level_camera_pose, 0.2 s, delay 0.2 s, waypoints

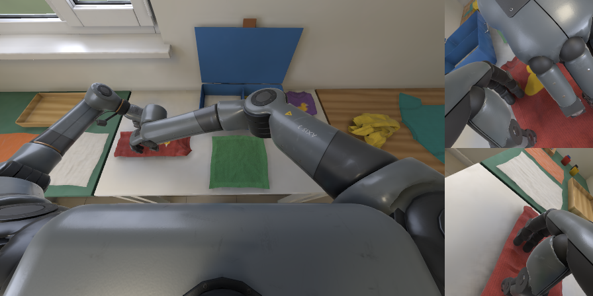R -324 582 290, 1 100 0, -100 1 -1, 52, tips 16 13 123, 27 81 125, 6 81 125, -16 81 121. L -330 581 390, 0 100 0, -100 0 -1, 51, tips 17 -13 123, 27 -81 125, 6 -81 125, -16 -81 121. Base. Head 0 63. Camera 626, 0 89 45, 100 0 0
R419645323501600500400501499052t500500500i500500500m500500500r500500500 L417645348500600500400500499051t500500500i500500500m500500500r500500500 B500500500 E500500

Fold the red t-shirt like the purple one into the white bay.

R419651322501600500400501499052 L417651348500600500400500497052 E497499
